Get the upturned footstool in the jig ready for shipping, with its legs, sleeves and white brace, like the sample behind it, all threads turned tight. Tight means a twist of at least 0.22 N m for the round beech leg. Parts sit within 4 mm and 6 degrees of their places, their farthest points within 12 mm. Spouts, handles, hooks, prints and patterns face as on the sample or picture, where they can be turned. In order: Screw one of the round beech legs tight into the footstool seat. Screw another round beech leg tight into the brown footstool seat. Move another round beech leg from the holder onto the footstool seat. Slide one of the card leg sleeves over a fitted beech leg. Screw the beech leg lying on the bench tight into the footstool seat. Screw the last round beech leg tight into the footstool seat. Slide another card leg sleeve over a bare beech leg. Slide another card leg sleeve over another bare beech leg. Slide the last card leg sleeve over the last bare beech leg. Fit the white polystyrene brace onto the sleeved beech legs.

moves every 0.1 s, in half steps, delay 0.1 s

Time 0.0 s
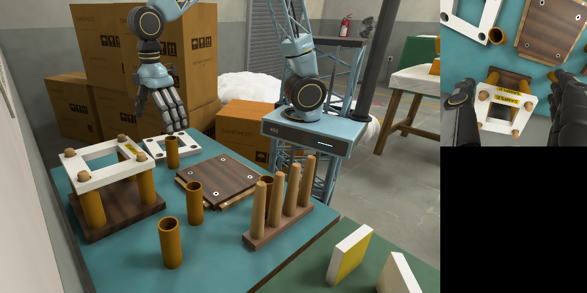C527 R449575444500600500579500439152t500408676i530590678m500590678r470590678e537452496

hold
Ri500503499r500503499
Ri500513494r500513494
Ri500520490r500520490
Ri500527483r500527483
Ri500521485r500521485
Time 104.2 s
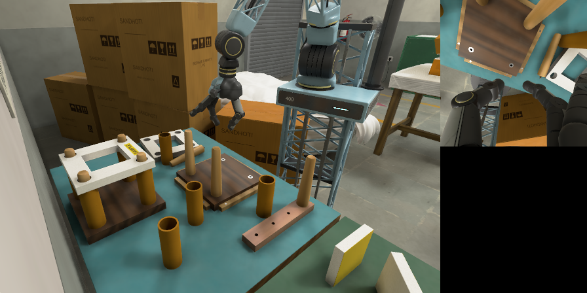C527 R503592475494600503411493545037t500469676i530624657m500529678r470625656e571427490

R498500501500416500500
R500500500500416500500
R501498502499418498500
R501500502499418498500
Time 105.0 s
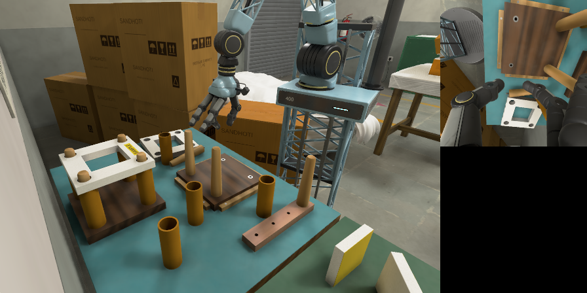C527 R503591475495600496431494428037t500469676i530624657m500529678r470625656e565426503

R498500501500416500500
R500500500500416500500
R498500501500416500500
R498500501500414500500
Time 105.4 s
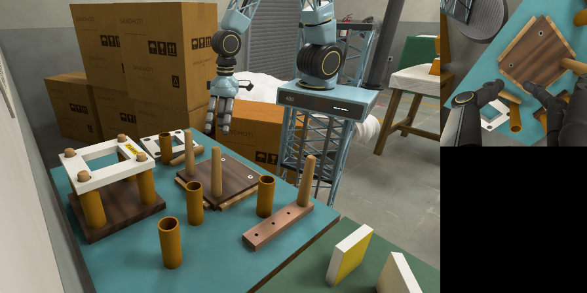C527 R503591475499600494487494401037t500469676i530624657m500529678r470625656e562426508

R500500500499412498500
R500500500500408500500
R500500500500406500500
R499500498500410500500t500502500m500498500
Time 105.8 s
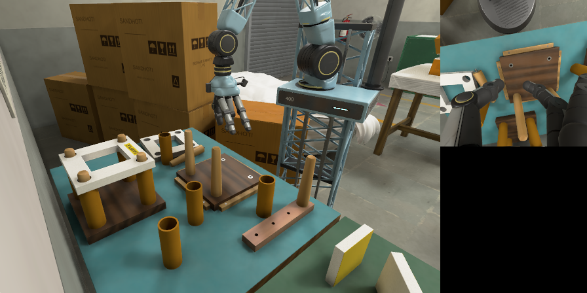C527 R503592475503600495552494415037t500469676i530624657m500529678r470625656e558427512

R499500498500428500500t500505500m500494500
R500500500500450500500t500509500m500491500
R500500500500474500500t500504500i500500499m500497500
Rt500504499i500499500m500495498r500498502
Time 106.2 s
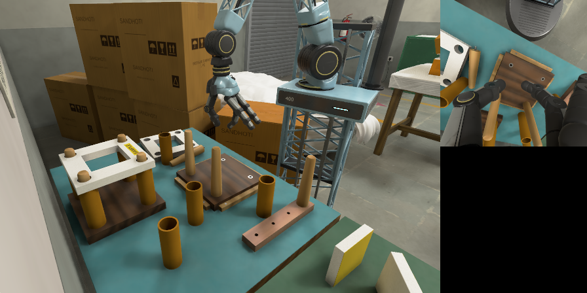C527 R503592475505600497589494454028t500473676i530624657m500524678r470625656e555428515

Rt500501500i500501499m500498500r500500501
Rt500504500m500496500
Rm500497501
Rt500501500m500499500
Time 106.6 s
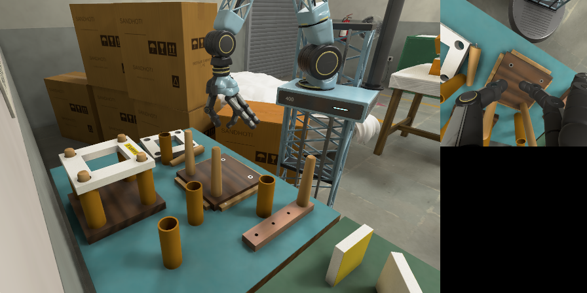C527 R503592475505600497590494458021t500476676i530621660m500520678r470625657e554428515

Rt500504499i500501499m500494498r500499500
R500500500500504500500t500501500i500503497m500499500r500501499
R501500502500520500500t500502499i500502498m500497499
R501502502500540500500t500507498i500500499m500490497r500501499
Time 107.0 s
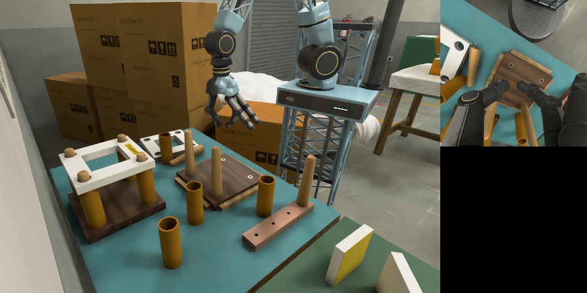C527 R503592475505600497589494455014t500480675i530621660m500516677r470621660e554428515

R502502499500564500500t500499500i500503497m500501500r500503497
R500502500500584500500t500503499i500503498m500495498r500501499
R500500500500592500500t500498502i500506494m500506503r500505496
R500500500500592500500i500505496m500505502
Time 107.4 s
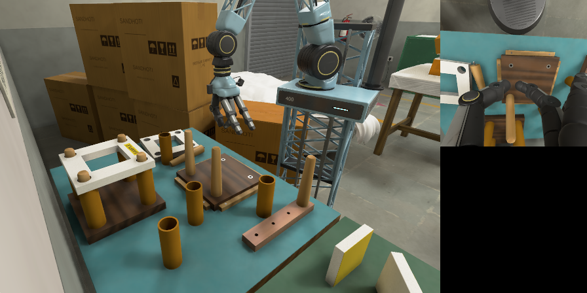C527 R503592475503600495554494416007t500482674i530621660m500512676r470620661e557427513

R500500500500590500500t500498501
R502500499500588500500
R502498499500586500500
R501498502500586500500
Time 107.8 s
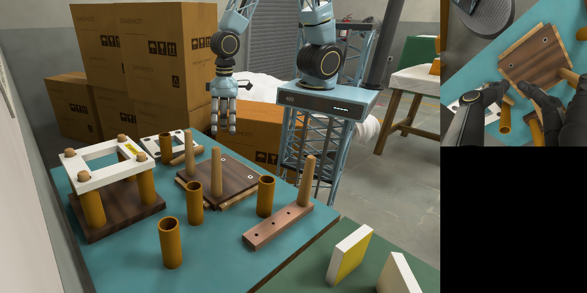C527 R503592475499600494489494401014t500480676i530625657m500518678r470625657e560427509

R500500500500584500500
R500502500500584500500
R502500499500584500500
R502500499500582500500
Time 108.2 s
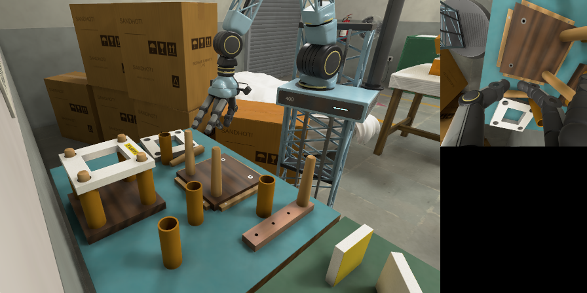C527 R503592475495600496426494433014t500480676i530625657m500518678r470625657e565426503

R502500499500582500500
R500500500500584500500
R500500500500584500500
R500500500500584500500
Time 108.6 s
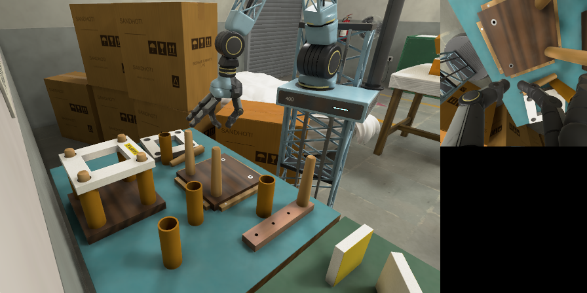C527 R503592475494600498402494481014t500480676i530625657m500518678r470625657e567426499

R499500498500584500500
R499500498500586500500
R500500500500588500500
R500500500502588499500e516510453
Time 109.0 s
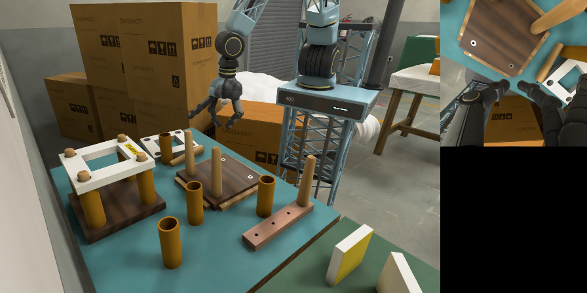C527 R503592475494600502411494545014t500480676i530625657m500518678r470625657e570427492

R499500498502584499500
R500500496500572500500
R500502500500552500500
R499500503500524500500
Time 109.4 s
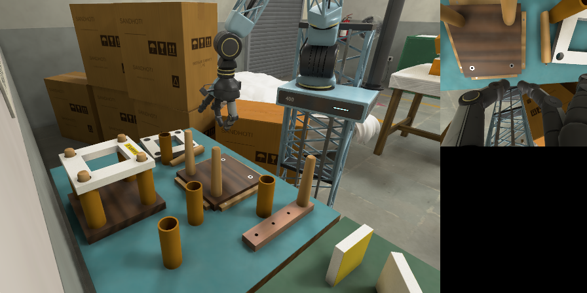C527 R503592475497600505453494588014t500480676i530625657m500518678r470625657e573430482

R500500500
hold
hold
Rt500498501i500499501m500502501r500499501
Rt500484506i500493506m500516505r500492506
